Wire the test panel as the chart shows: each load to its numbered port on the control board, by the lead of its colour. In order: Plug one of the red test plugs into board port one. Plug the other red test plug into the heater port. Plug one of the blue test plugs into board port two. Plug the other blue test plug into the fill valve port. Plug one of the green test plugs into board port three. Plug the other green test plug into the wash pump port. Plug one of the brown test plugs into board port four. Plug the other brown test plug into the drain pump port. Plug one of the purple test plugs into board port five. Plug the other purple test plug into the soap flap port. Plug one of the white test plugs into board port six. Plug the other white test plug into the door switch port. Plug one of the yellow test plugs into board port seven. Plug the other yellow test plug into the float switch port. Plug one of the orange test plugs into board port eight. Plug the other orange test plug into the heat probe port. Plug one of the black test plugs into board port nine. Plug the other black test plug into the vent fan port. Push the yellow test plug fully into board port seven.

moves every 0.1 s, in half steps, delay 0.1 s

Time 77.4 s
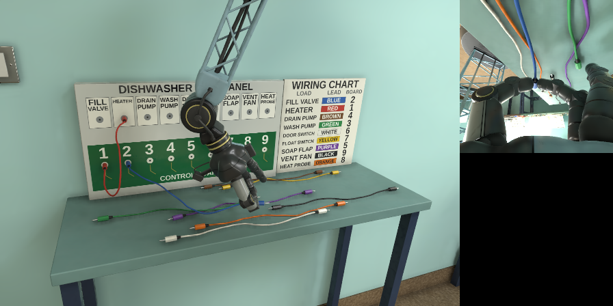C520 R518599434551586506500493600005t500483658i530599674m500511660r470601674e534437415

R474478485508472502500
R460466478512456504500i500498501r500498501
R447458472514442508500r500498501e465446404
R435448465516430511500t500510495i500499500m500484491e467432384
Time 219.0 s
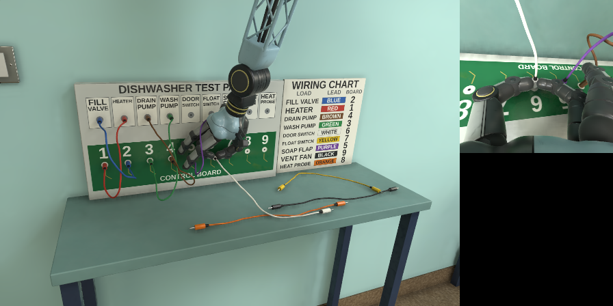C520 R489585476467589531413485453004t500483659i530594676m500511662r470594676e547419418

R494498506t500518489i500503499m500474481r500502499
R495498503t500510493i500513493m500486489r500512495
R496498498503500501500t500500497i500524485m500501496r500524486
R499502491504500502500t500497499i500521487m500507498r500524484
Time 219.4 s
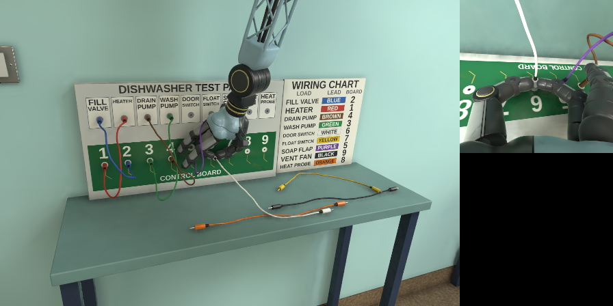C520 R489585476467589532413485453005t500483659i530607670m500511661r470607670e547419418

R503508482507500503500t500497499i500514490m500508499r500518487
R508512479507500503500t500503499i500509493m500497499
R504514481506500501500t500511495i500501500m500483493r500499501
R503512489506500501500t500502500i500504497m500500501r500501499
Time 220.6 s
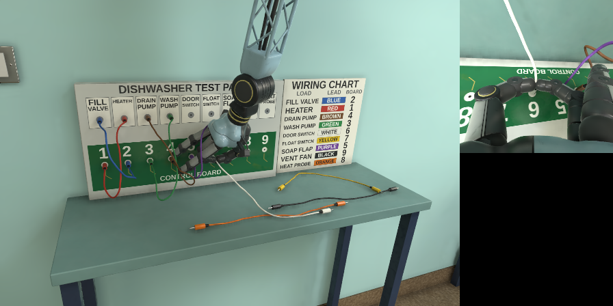C520 R490588473465586537413485452000t500487657i530609670m500508658r470610667e542421413

R493494523t500507497i500504497m500489495
R493496523t500505498i500505496m500492497r500498502
R494494520t500503499i500508494m500495499r500501500
R494494520501500502500t500502499i500509493m500496499r500505497
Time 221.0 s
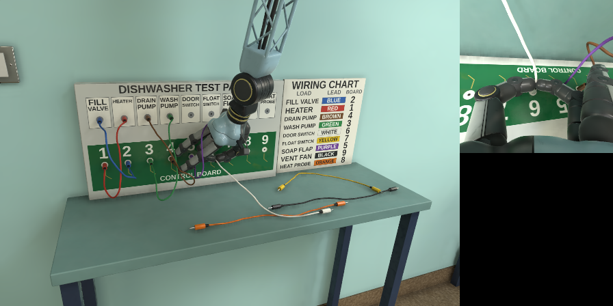C520 R489587474465586536413485452000t500487657i530609669m500508659r470608669e542421414

Ri500509493r500506496
hold
R495496515t500504498i500507495m500494498r500503498
R496498512m500493497
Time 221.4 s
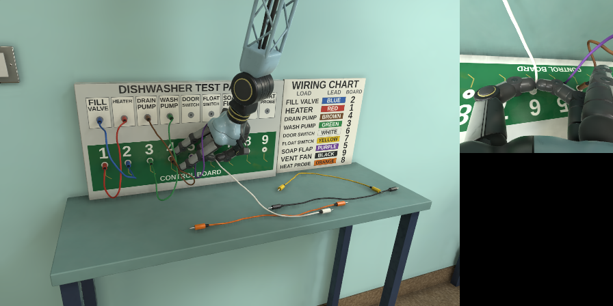C520 R489587474465586537413485452000t500486657i530614666m500509659r470613666e542421414

R497500507
R498502501t500505498i500501499m500491497r500499501
R499502498t500506497m500491496
R501502497t500505497e507500507
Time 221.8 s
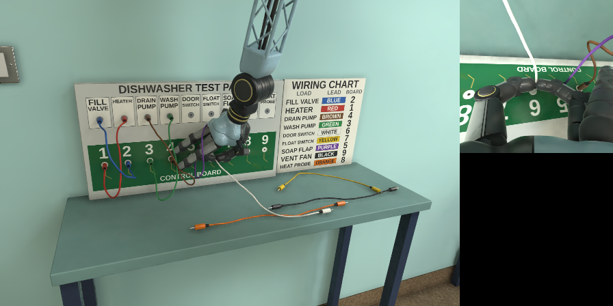C520 R489587474465586537413485453000t500486658i530618663m500509659r470613666e542421414

R501500497t500501498i500502498m500498498r500503498e508498509
R502500496t500494500i500505496m500508501r500509493e505498504
Rt500490500i500507494m500513501r500511491
Rt500490500m500513501
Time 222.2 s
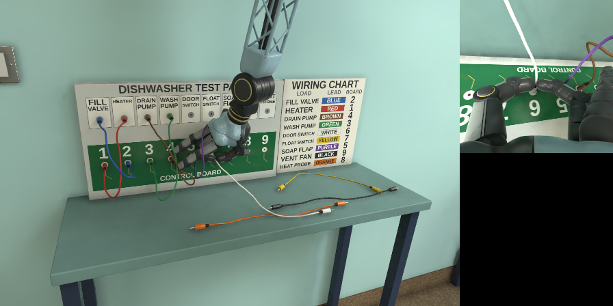C520 R489588473465586537413485452010t500482657i530623659m500515659r470620661e543421414

Rt500494501m500507501
hold
R502498499
R505494497499500503500
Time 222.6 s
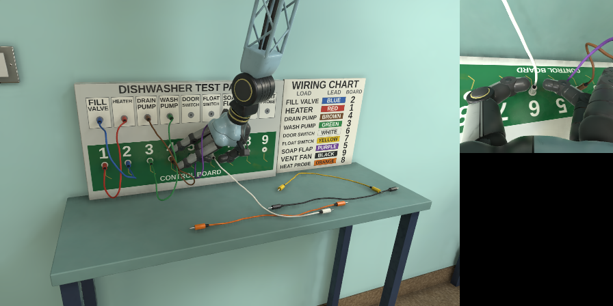C520 R489587473465586537413485452023t500476658i530623658m500522660r470624657e543421414

R512490497497502507500
R529486498495504510500
R549484502492506514500e565478547
R572482509491508515500e579476554
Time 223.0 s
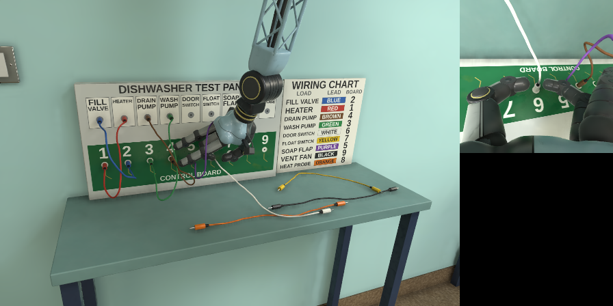C520 R495585473460585535413478456023t500476658i530623658m500522660r470624657e551417420

R593484517492506517500e585478555
R615488529492504517500e580484551
R631496538492502514500e571492545
R638500543493502511500e560500538
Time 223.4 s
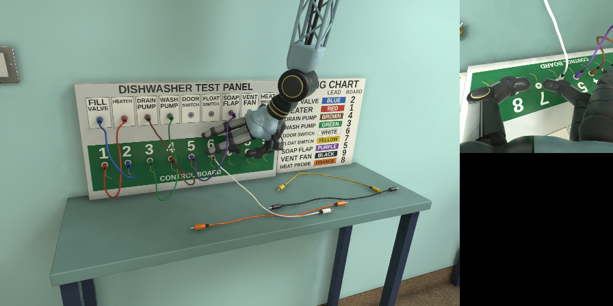C520 R517582478452582533415466460023t500476658i530623658m500522660r470624657e566413430

R636502540495504510500e545504531
R628502526495512508500e537502524
R612506505494524502500e522498512
R591512483495542496500
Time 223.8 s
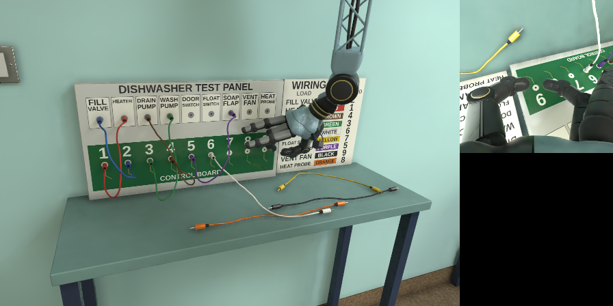C520 R544583484451580534413460470023t500476658i530623658m500522660r470624657e575414435

R566516463494554490500
R543516449493558488500
R530516443491560486500
R525518439490562485500
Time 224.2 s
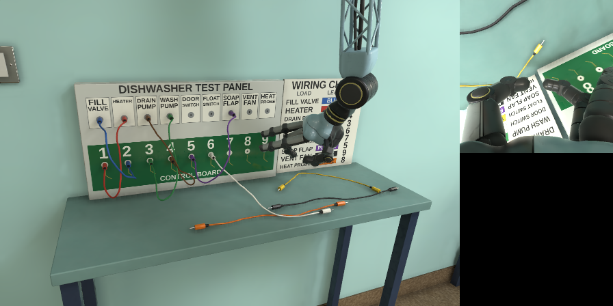C520 R556586475472585544407465509023t500476658i530623658m500522660r470624657e562413427

R523520431488568484500
R524520426484574486500
R525522420481578488500
R525522420479580492500
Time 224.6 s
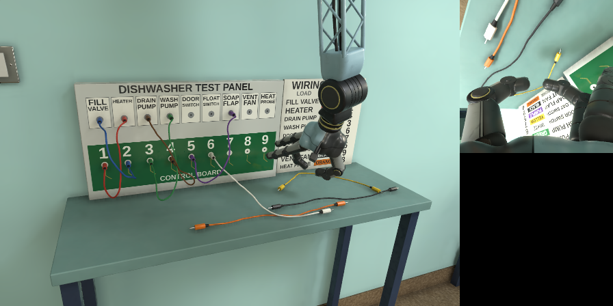C520 R563590460503591541422476558023t500476658i530623658m500522660r470624657e545414411

R521524425480574494500
R521524435482564497500
R514522451486548497500
R509520466490534499500
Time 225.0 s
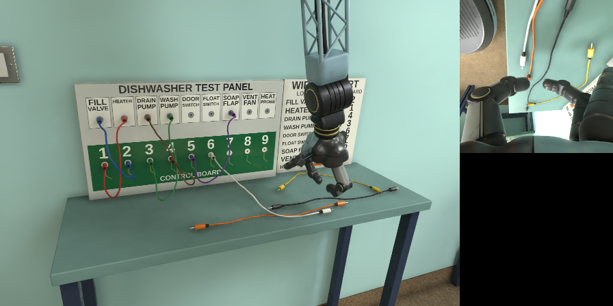C520 R568595447520595524456487589023t500476658i530623658m500522660r470624657e537418403

R503516479493520500500
R504512491496510500500
R502508496
hold
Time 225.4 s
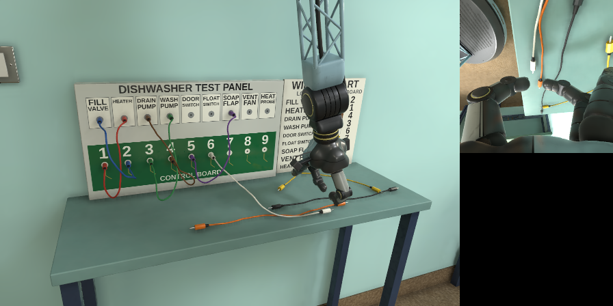C520 R569597444522596519465490593023t500476658i530623658m500522660r470624657e535420404

R499500498500500500500
hold
hold
R497506499500500496500t500497500m500503500
R496514500501502490500t500493500m500507500
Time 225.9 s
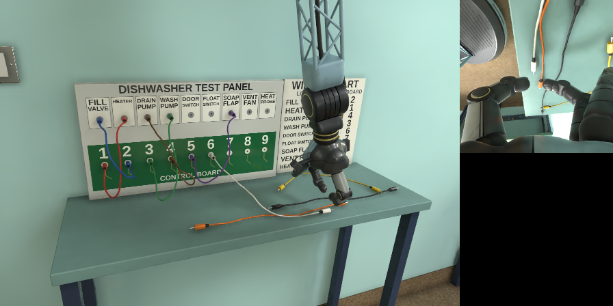C520 R569598444523596519465490593023t500476658i530623658m500522660r470624657e534421403

R492522498502502485500
R489526497503502479500
R490528499504502476500t500498500e408594392
R490530499504500476500e423598400
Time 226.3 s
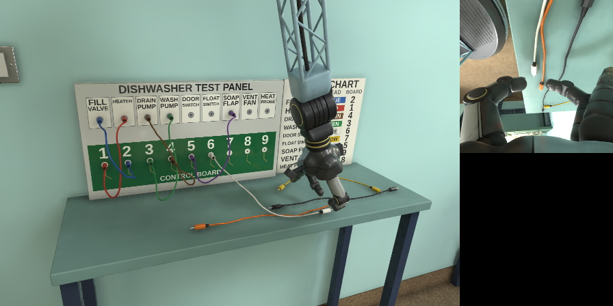C520 R568602444534592519466493594036t500470658i530623658m500529660r470624657e517436385

R493532500503500479500e436598406
R494532499504500483500e453586426
R497526499
R499520503t500505500m500496500
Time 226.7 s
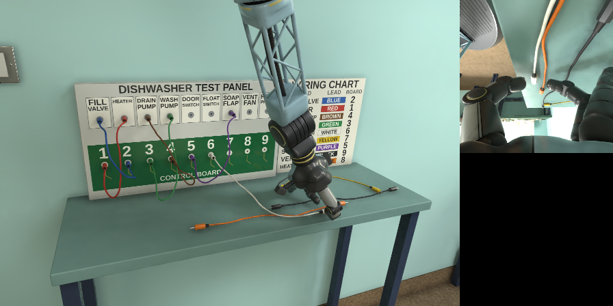C520 R567609444546586521466495594036t500469658i530623658m500529660r470624657e508452372

R501514502t500506500m500495500
R499510498m500495500
Rm500495500
R500510500m500495500
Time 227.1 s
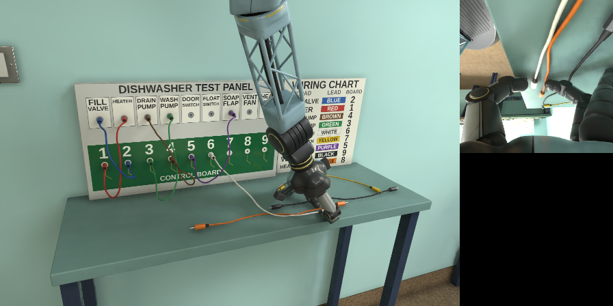C520 R567610444546586522466494594027t500474657i530625656m500524660r470624657e508453372

Rt500502501m500495500
Rt500502501m500495500
R500510500502500499500t500503501m500495500
R499510498t500503501m500495500
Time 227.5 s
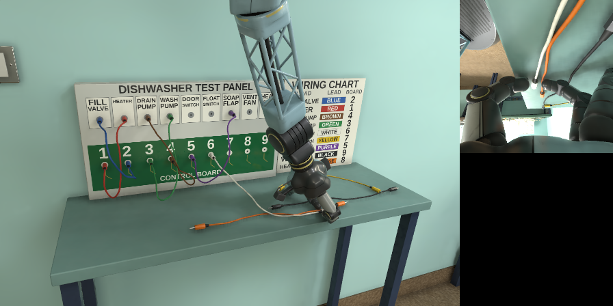C520 R567610443546586522466494594019t500476657i530626656m500518660r470624657e508453372

Rt500503501m500495500
R500508500t500503501m500495500
R500508500t500503501m500495500
Rt500503501m500495500
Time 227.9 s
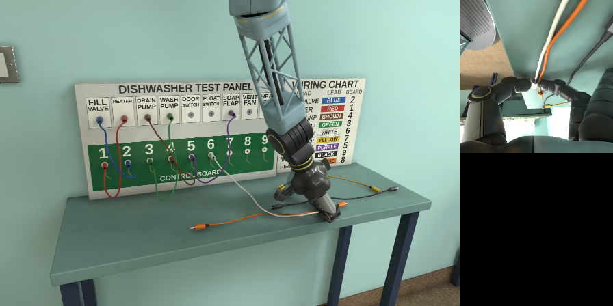C520 R567610443546586522466494594010t500479656i530625656m500513660r470624657e507453371

Rt500503502m500496501
Rt500501500i500499501m500496498
Rt500508497i500496503m500486492r500495505
R500506500t500514493i500493506m500477485r500493506
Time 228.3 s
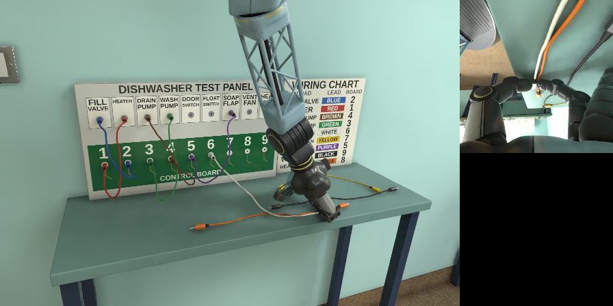C520 R567610443546586523466494594007t500481657i530625657m500510660r470624657e507453371

R500500500t500516492i500489509m500475483r500493506
R502492499t500517491i500488510m500474482r500492506
R503480498i500488509r500492506
R503466498t500517490i500491507m500473481r500492506
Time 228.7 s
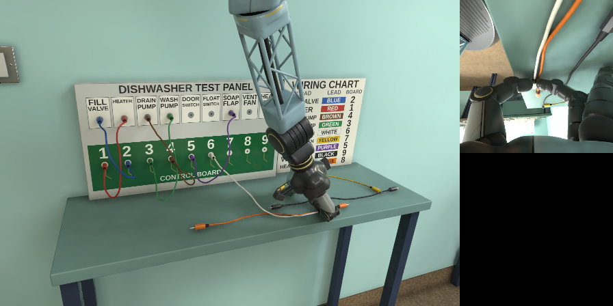C520 R567609443546586524466492594005t500482657i530618663m500510660r470617664e508452370

R503448501t500516491i500494504m500474482r500492505
R500450500t500513493i500494504m500479486r500492505
R502472499t500509495m500484490r500492505
Rt500508496i500496503m500486492r500492504
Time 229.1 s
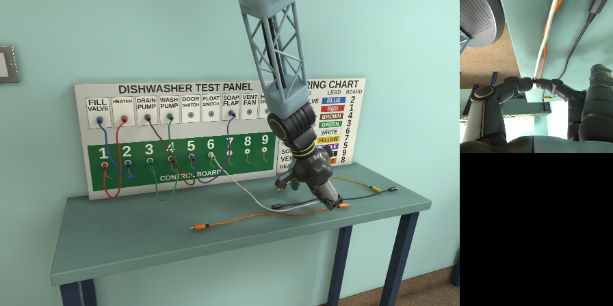C520 R567599443546586523466493594005t500482658i530607671m500510661r470605671e509444368

Ri500498501r500495502
R500500500i500501499
Ri500503498r500496501
R498496497500496500500
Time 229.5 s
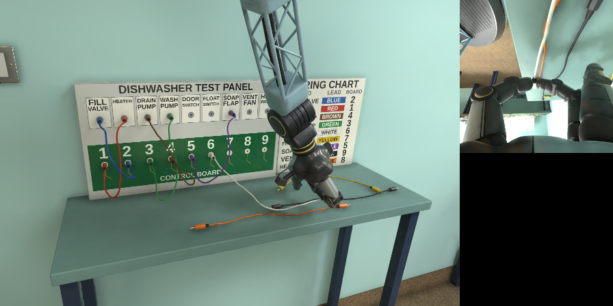C520 R567599443546586523466494594005t500482658i530601674m500510661r470599675e509444368

R493492493501492502500
R484480482501486502500
R475470471501478502500
R462456458502466503500
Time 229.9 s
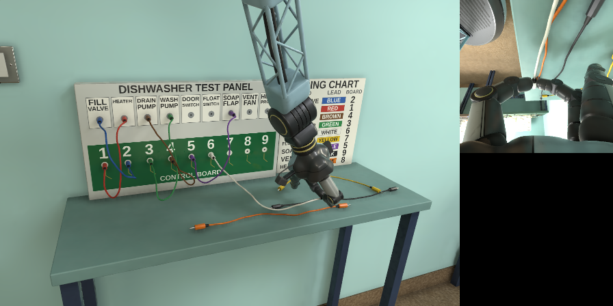C520 R565597441544586525461493592005t500482658i530604673m500510661r470595676e510441365

R451444445503456505500
R442432437503448505500
R436426436503442505500t500510494m500484489
R428424446502440506500t500512493m500481487
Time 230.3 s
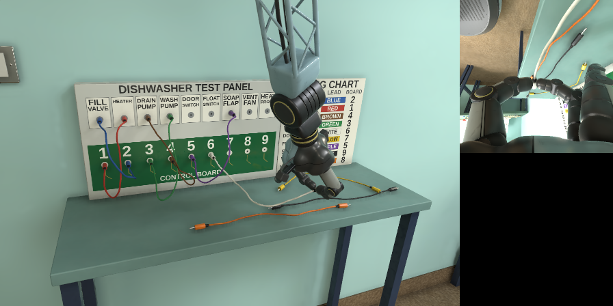C520 R553584429529587540431490572005t500482658i530605673m500510661r470595676e516421344

R423424461500440507500t500513492m500479485
R418428486500442507500t500515491m500476483
R414430509500444507500t500517490i500503498m500474481
R411436535499450506500t500517489m500473480
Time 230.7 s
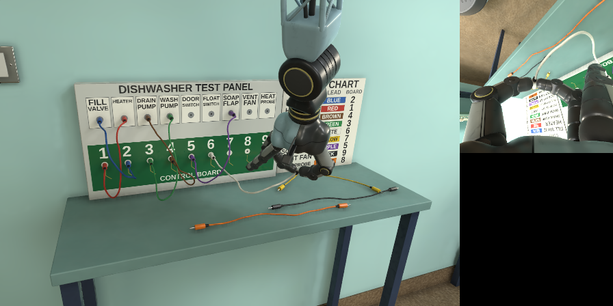C520 R536568423505588548408485536005t500482658i530605672m500510661r470595676e529402339

R411440554499454506500
R415446563499458506500
R421452566497462507500
R431458563496468505500
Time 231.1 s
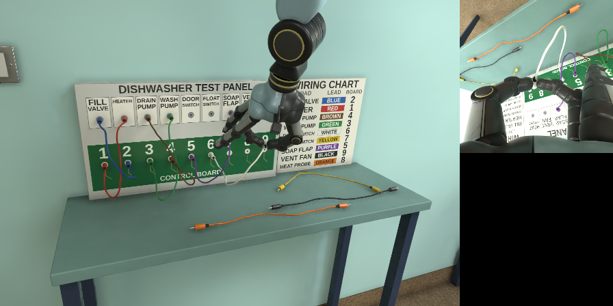C520 R517557433486588545402483504005t500482658i530605672m500510661r470595676e540390355

R441464553498472504500
R446468546498474504500
R450470541498476504500
R456474542498480504500
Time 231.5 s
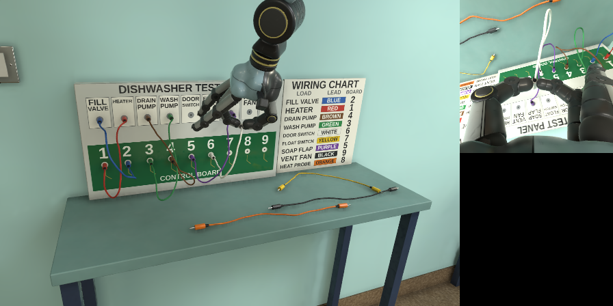C520 R504549444475588540403481484005t500482658i530605672m500510661r470595676e550385371

R458476538498480504500
R459476536498480504500
R460478537498482504500
R460484537497482502500
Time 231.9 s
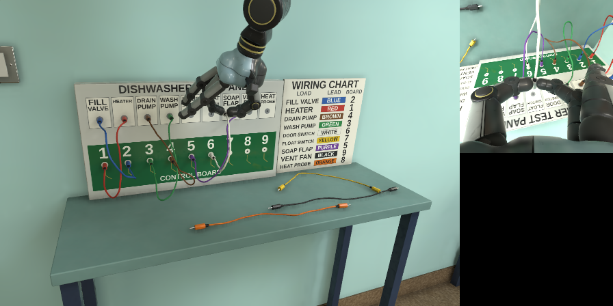C520 R494544451469588535407479470005t500482658i530605672m500510661r470595676e558384384

R455492538497480502500
R455498540497482502500
R457510541497484502500
R461524536498486504500
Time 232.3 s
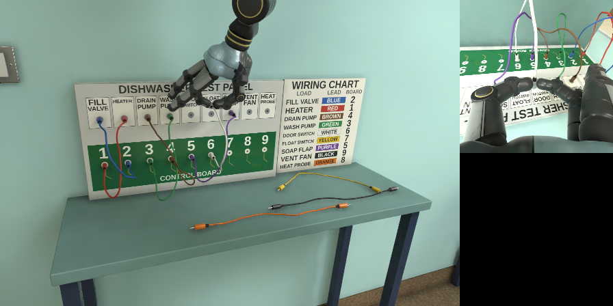C520 R484542459464589529412478458005t500482658i530605672m500510661r470595676e565388401

R472536527
R483538518
R491530508498498501500
R496518505t500514491m500477484r500498501
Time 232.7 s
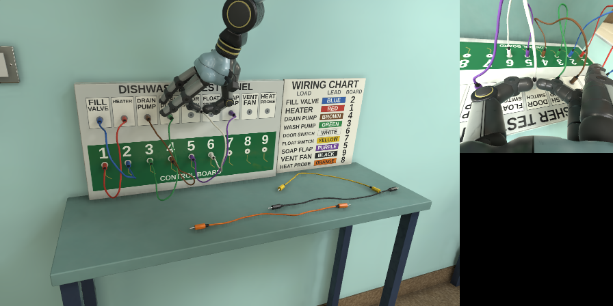C520 R479549464462589526414476454005t500482658i530605672m500510661r470595676e564395409

R500508504t500511494i500500499m500482489r500495502
Rt500508495i500501499m500486492r500496502
Rr500499501
Ri500506496r500502500
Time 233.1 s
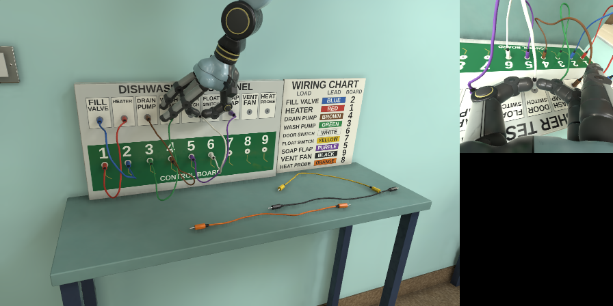C520 R479551465461589525415476454005t500482658i530601675m500510661r470591677e563396410

hold
R498502504501502502500
R491508508504502502500
R489510512
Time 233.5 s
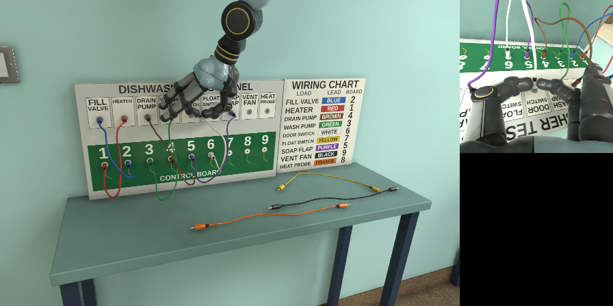C520 R478551466461588526415476454005t500482658i530602674m500510661r470594677e562397410

R488508515503500501500
R492504517r500501499
R494504513
R495504510501500502500
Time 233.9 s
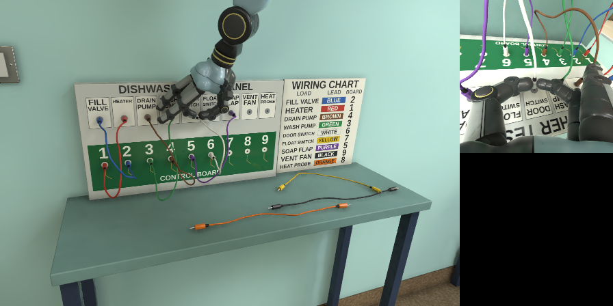C520 R476553468461588527415476454005t500482658i530602674m500510661r470594677e560399410

R495502508
R497498507
R496496505
R493496507t500509495m500485491
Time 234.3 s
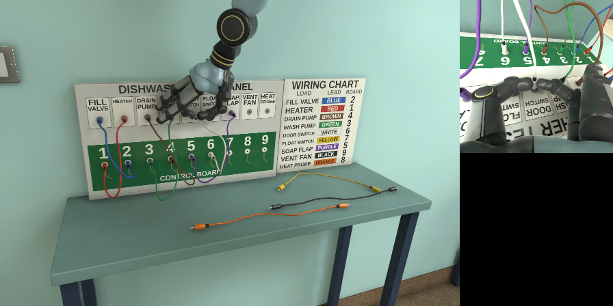C520 R475553470460587528415476454005t500482658i530602674m500510661r470594676e560400411

R491496508t500511494m500482489
R491496508t500513493m500480487
R493498507t500514491m500478484
R494498506t500516490m500475482
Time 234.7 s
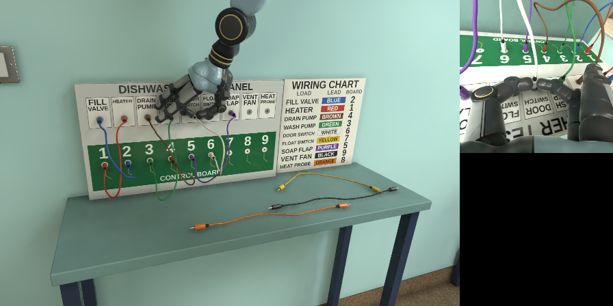C520 R474553471460588528415476454005t500482658i530602674m500510661r470594676e560400412

Rt500517489m500473480
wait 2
R495498503500500500500t500513493i500504497m500480487
R496498500t500504498i500501499m500494497
R498500497503500501500t500499500i500501500m500501500
